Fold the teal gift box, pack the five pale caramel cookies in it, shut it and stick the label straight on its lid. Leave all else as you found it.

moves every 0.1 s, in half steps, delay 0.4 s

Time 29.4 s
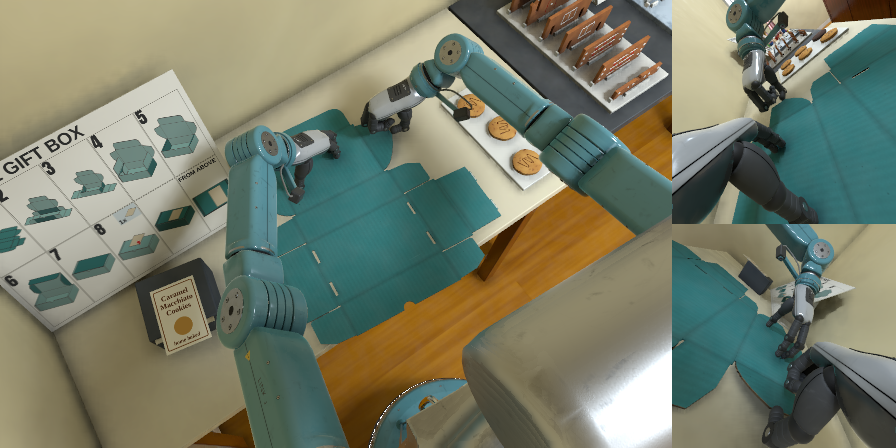C566 R508723396478597497404478483007t515518608i520535572m506543575e579670349 L477725377501600502436502423092t516507624i521401626m503399625e467667290

R528540520501500483500 Lt497491501m499496501
R517548517504500483500
R505544509504500483500 Lm500497501
R501528506 Lm500498501
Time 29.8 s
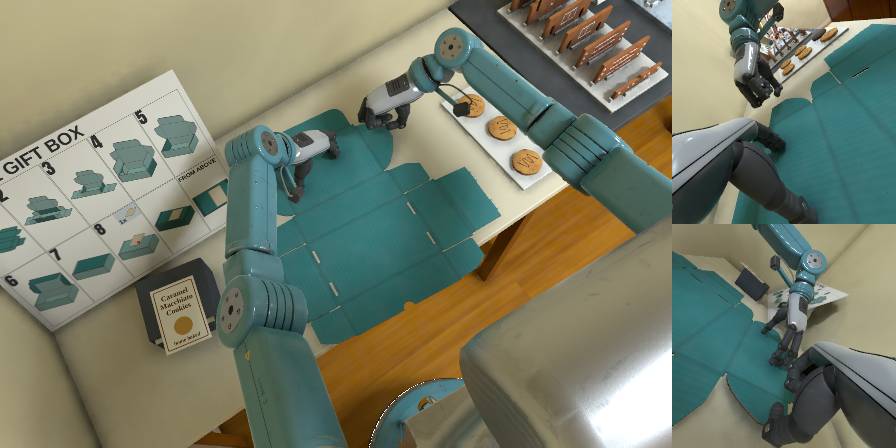C566 R507720396479598496404478482003t516521607i520535572m506543575e581671349 L477725377500600502436502423092t516506624i521401626m504398625e467666290

hold
Lm500499501
hold
R499504504498502499500 L499526494m500499502
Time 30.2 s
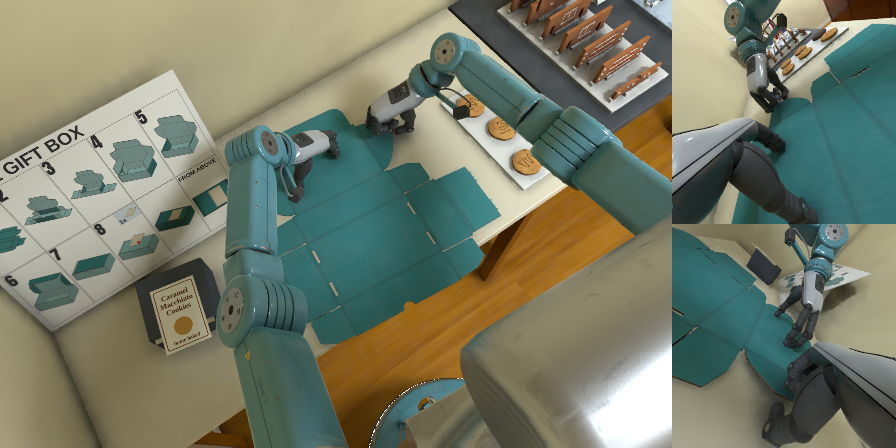C566 R512728398491600498402490482003t517521606i520535572m506543575e575666349 L477725377500600502436502423092t516506624i521401626m504398625e467666290

R501504506498506499500 L499504494t496490502m499500502
R501502506500512500500 L505482488496502502500t497490501
R502500504500516500500 L527472470497510500500m500501501
R503500503500520500500 L549470450500520500500t502505499m501502499
R503500503500522500500 L561486436500524500500t502509499m501502499e467532458
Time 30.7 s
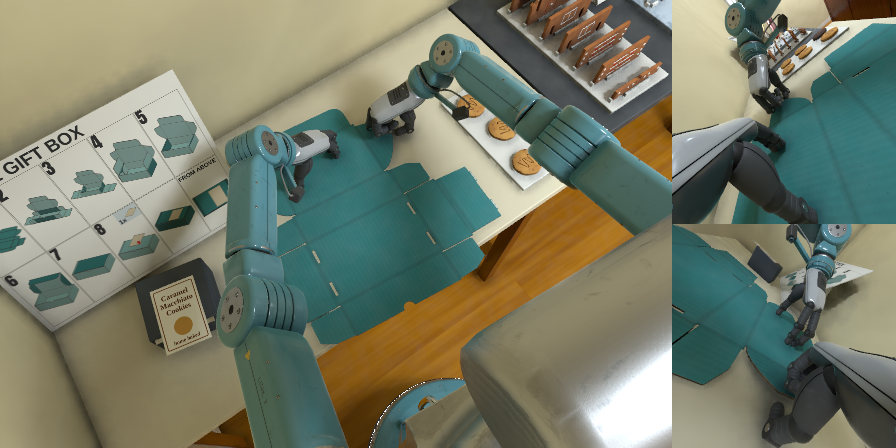C566 R512729398491600499402491482003t517521606i520535572m506543575e574665349 L477725377500600502436502423092t516506624i521401626m504398625e467666290

R503502500500522500500 L566498433498524499500t502508499e473530460
R502502494500522497500 L570502431498526499500
R502504488499520494500 L570502428498528499500
R501502486499520494500 L567502431498526499500
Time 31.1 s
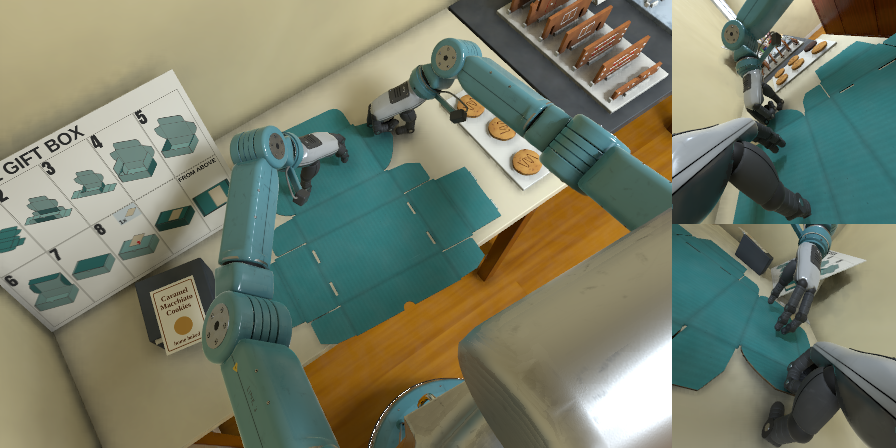C566 R512729400492600499401492494003t517521606i520535572m506543575e581672348 L483720371500600501430500428083t513497625i521401626m504399626e461671284

R501502486499520494500 L562508437498524499500
R501504486498518493500 L540524461498516499500
R500504487498516493500 L518538481
R500502490498514496500 L505540494498502499500
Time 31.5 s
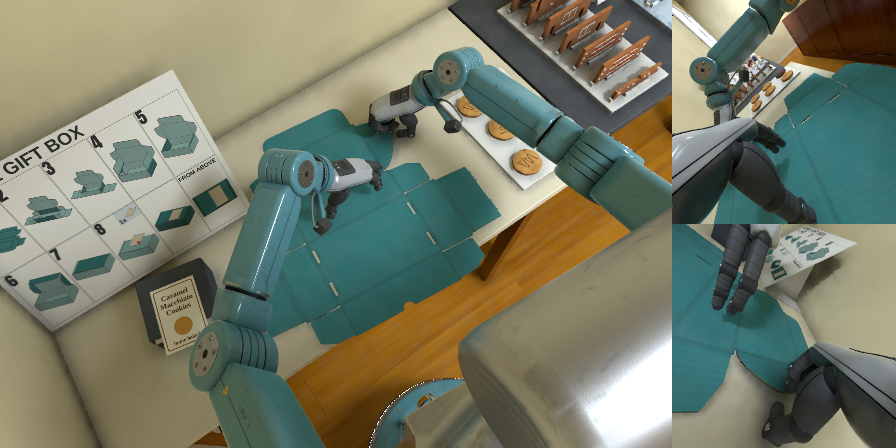C566 R512729399494600500401494510003t517521606i520535572m506543575e588677347 L497719356499600501418500443090t515505624i521401626m504400626e456678276

R501502493500510497500 L501532498
R501502496500506500500 L498528499
R500504500500502500500 L497528497
hold
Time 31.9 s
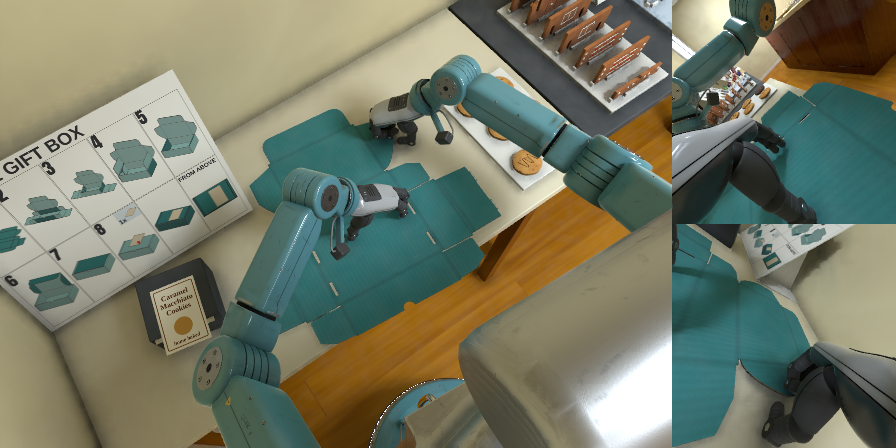C566 R513729396499600500403499524003t517521606i520535572m506543575e591680346 L506724346500600500412500453090t515505624i521401626m504400626e457682272

Lt501498501m500496501
R497500503
Lt501497501m499495501
R492502501501500506500
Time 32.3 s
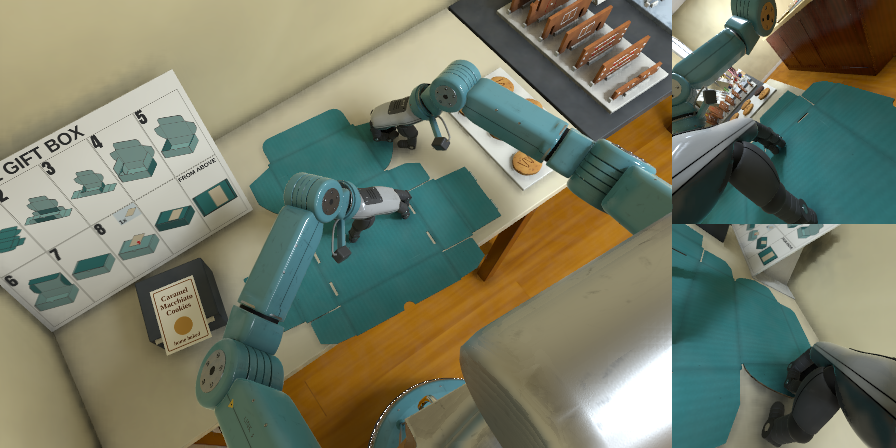C566 R513729394500600500404500529003t517521606i520535572m506543575e593681345 L507725347501600502412502453091t515507624i521401626m504403625e457683272

R483504502503500513500 Lm499494502
R475504502504500511500
R469502503502500507500 Lt501497501m499493502
R468502497501500506500
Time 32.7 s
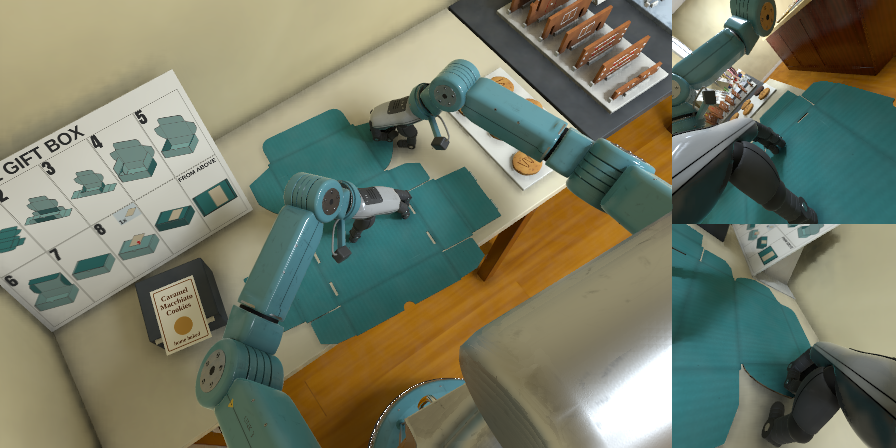C566 R513729394499600500404499529003t517521606i520535572m506543575e592681345 L507725347501600502412502453090t515507624i521401626m504403624e457683272

R476502485501500506500 Lt501497500
R483500476502500507500e514512493 Lt501497500m499492501
R487498471504500511500
R489492475504500517500
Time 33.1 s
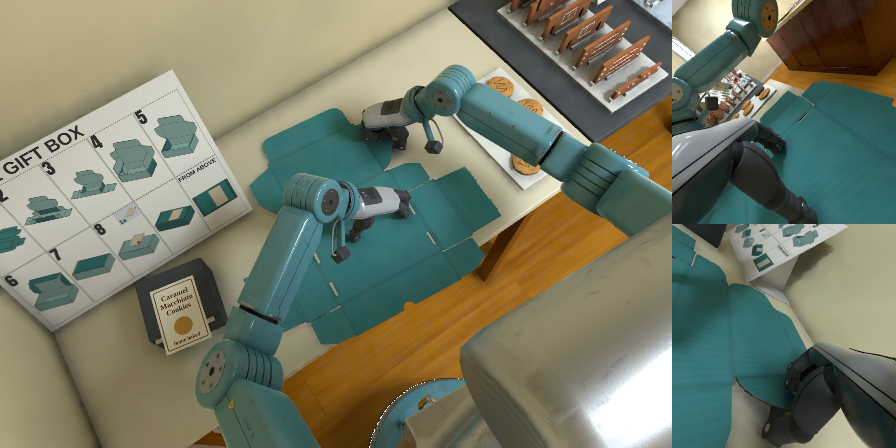C566 R507729394492600502405492529003t516521606i520535572m506543575e590682344 L507725347501600502412502453090t515506625i521401626m504403625e457683272

R495480488505500519500 Lt501496501m499491500
R499468494508500525500
R503462490510500532500
R506460487509500536500 Lm499490500
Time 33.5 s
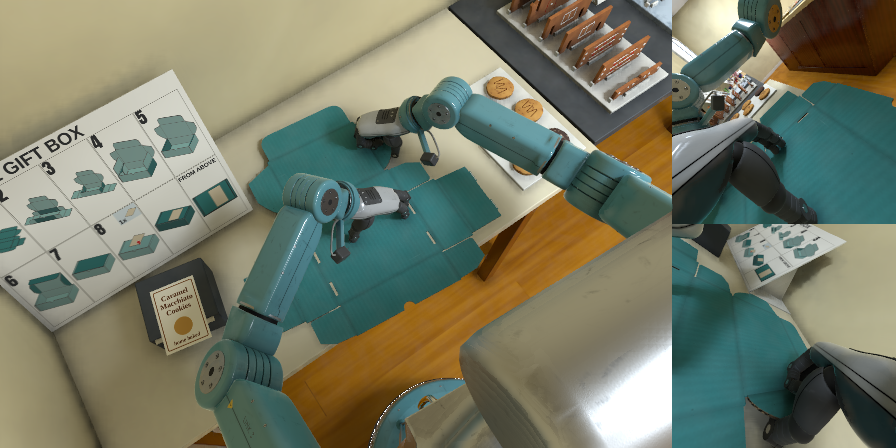C566 R504729389486599505405485529004t515521607i520535572m506543575e592684342 L507725347502600502412502453090t515507624i521401626m504402625e457683272

R507460488509500536500 Lt501496501
R510460485511500537500
R512462482511500537500
R515464479511500537500 Lm498490500
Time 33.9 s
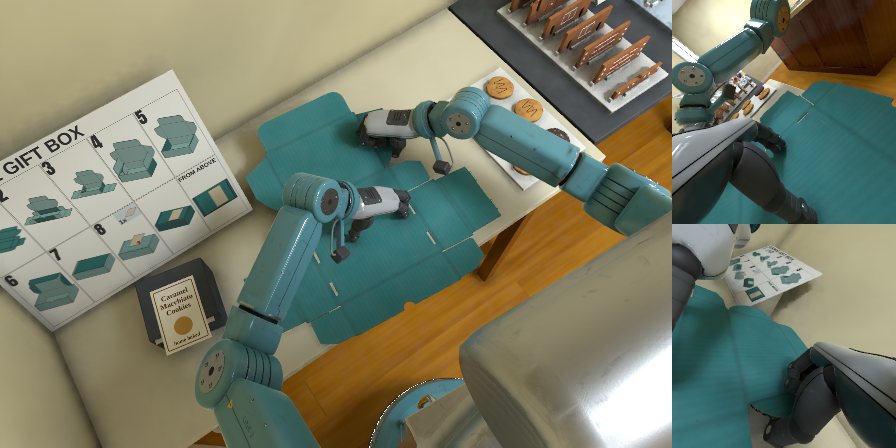C566 R504722387466593511410464527004t514520607i520535572m506543575e600688339 L507725347501600502412502453090t515506624i521401626m504402625e457683272

R515468479509500539500
R516472477508498538500 Lm498490500
R520476475506494536500m500500499 Lm498490500
R522480474506492536500
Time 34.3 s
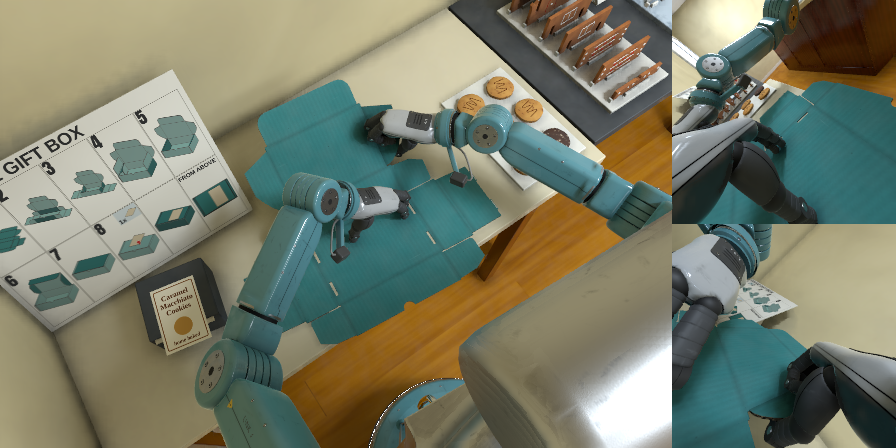C566 R505713384442580518423440522004t513520607i520535572m506544575e610693333 L507725347501600502412502453090t515506624i521401626m505402625e457683272

R522482474506494536500
R517488483506496531500
R511496493502500520500 Lm499492501
R495510512497504500500 Lm499493501
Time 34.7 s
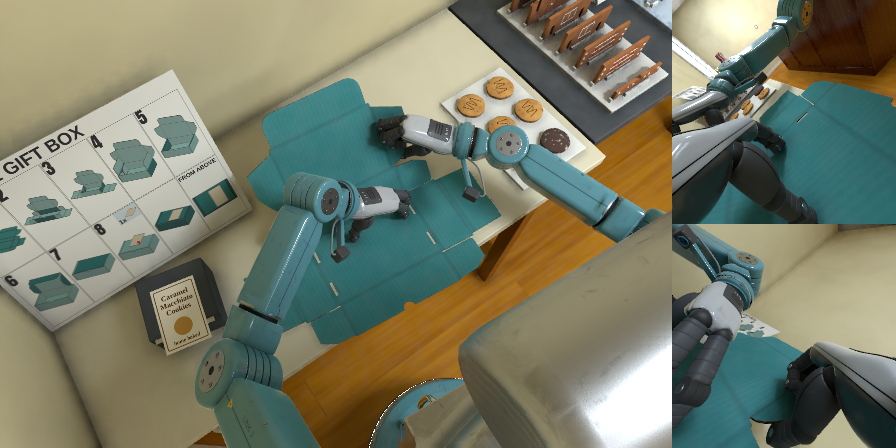C566 R508706379422560520442420515005t511520608i520535572m506544575e615699324 L507725347501600502412502453091t515506624i521401626m504400625e457683272

R482524532492508481500
R474536538490510468500 Lm499494501
R474542535488508464500
R479542532488504464500
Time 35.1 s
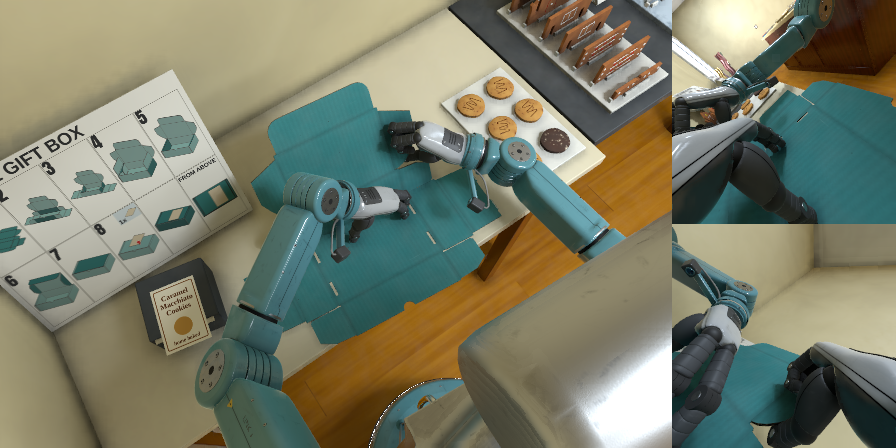C566 R510703376413544521457410510005t510520608i520535572m506545574e608706312 L507725347501600502412502453091t515505624i521401626m504399625e457683272

R486542533488502467500 Lm499494501
R511536537492502478500 L498512496m499495500
R541522544 L498486496
R563514546500502503500 L501468493496492502500m500497500
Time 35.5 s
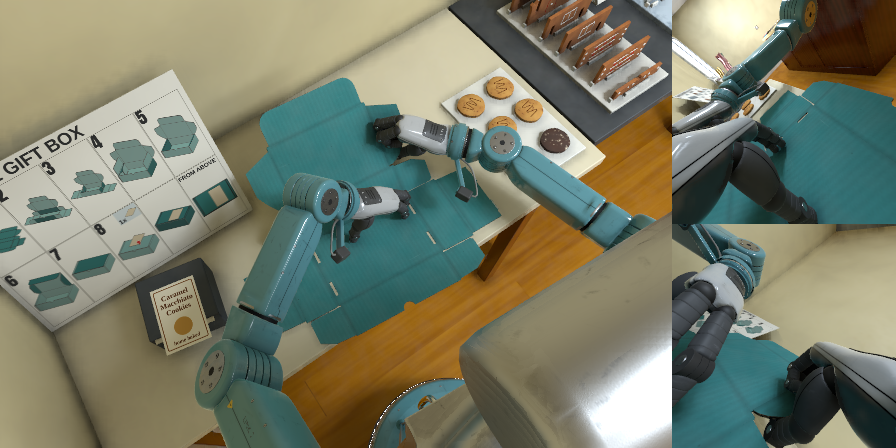C566 R506711383426564522439423517004t515521607i520535572m506544574e610701323 L507725347501600502412502453091t515506624i521401626m504399626e457683272

R568510546504500511500 L504460485499480502500t500501500m501503500
R550508536497504513500 L503476474499472502500t499503500m501505500
R521508522484512513500 L501492470500466500500m501505500
R503506513474516512500 L501498470500464500500
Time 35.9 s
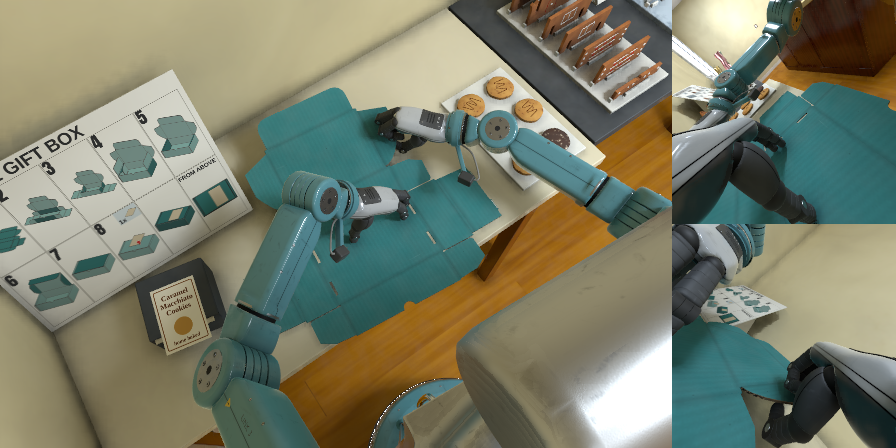C566 R511718392435573519430432521004t517521607i520535572m506544574e611695331 L507723346501600500412501453090t516503625i521401626m503395626e457683272

R498506509471516513500e500502497 L503500468500466500500
R500508510470518514500 L504502470500466500500
R498508512470518514500 L504502470498464499500
R498506509470518514500 L503500468498464499500
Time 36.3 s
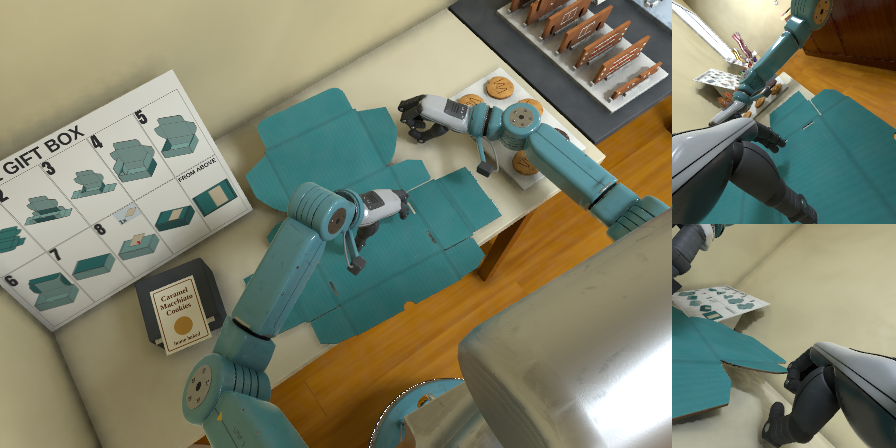C566 R519719398429568518438427530004t517521607i520535572m506544574e611697328 L507718341500600500425500434091t515506625i521401626m504400626e453684267

R498506509470518514500 L503500468500466500500
R498506509470518514500 L503502471500466500500
R500506510470516514500 L503506471499466502500
R498506509470516514500 L503520477499474502500
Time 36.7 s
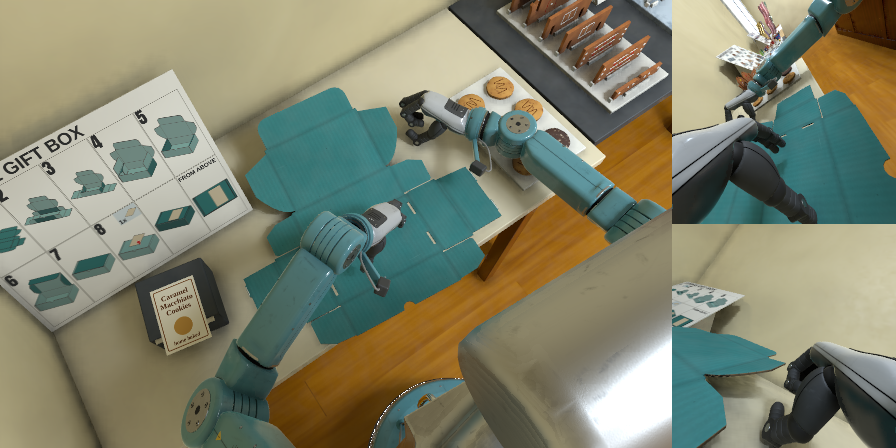C566 R518720400424564513451431553004t517521607i520535572m506544574e610698327 L508718334500600500445500417090t515506625i521401626m504400626e452689260

R498508509470518514500 L502540488500488500500
R498506509471518513500 L500548497500496500500
R498506509471518513500 L500542500e500506487
R500506510470518514500 L501532498
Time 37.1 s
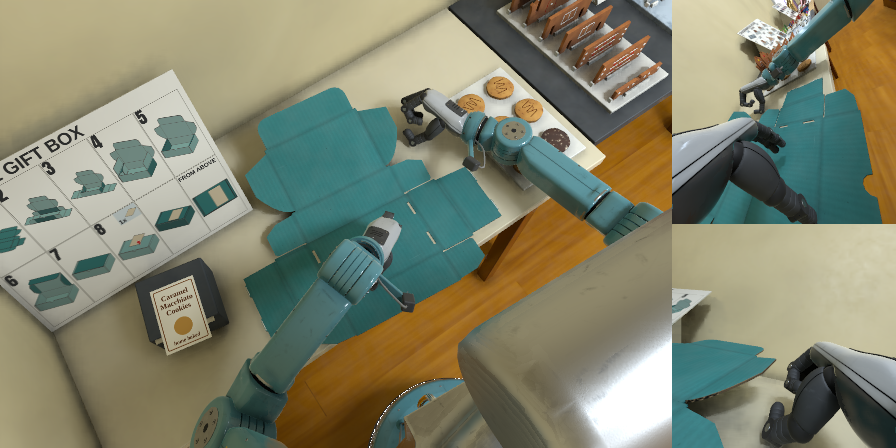C566 R518721402419558509464439571004t517521607i520535572m506544574e610698326 L508718328500600500465500406090t515505625i521401626m504400626e454693254

R500510510469516513500 Lt501499500
R498510512470516514500 Lt501498500
R497508510470518514500 Lt501497500
R496508507473516511500 Lt501496500m500497501
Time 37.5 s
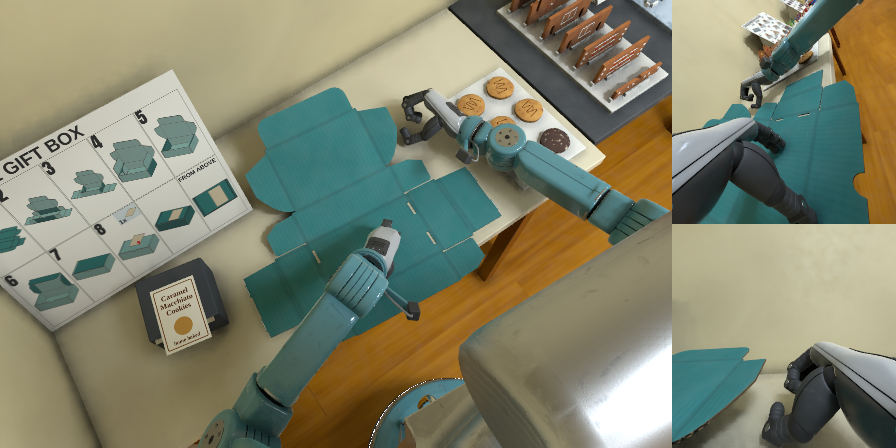C566 R517722403414550508483457588004t517521607i520535572m506544574e611697328 L509725327500600502471502404091t514507625i521401626m504402625e456696250

R501506508480512509500 Lm500497501
R499504504488506505500 Lt501495501m500496502
hold
Lt502494501m500496502
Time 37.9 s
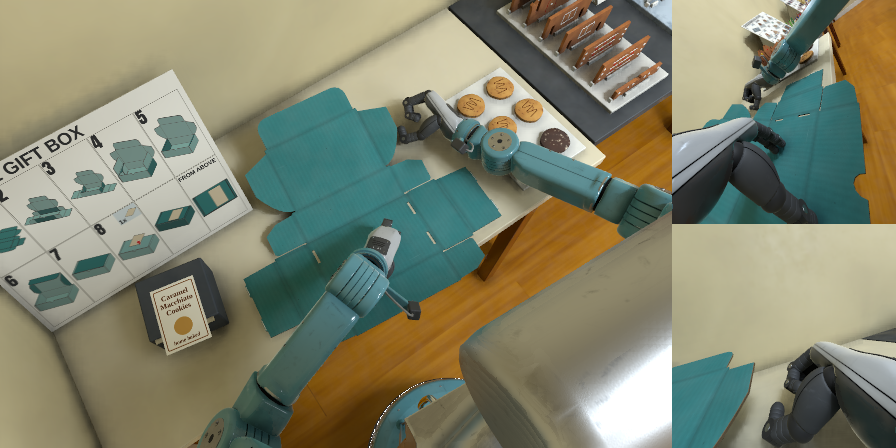C566 R517723405410542509499477597004t517521607i520535572m506544574e614693333 L509725327500600502471502404092t514508624i521401626m504402624e456696250

R500502503 Lt502493502m500495502
hold
R484504494498498499500 Lt502493502
R457504483496494499500 L498530496t502493502m500495501
